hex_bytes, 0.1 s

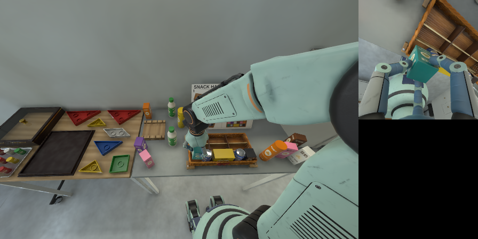R 84 539 250, 10 99 -5, 99 -10 3, 45, tips 0 -22 145, 31 17 146, -30 17 146. Base. Camera 1490, 0 78 63, 100 0 0

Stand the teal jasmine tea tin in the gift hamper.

8007FA815800800800CA0800800800800800800800800800800800800
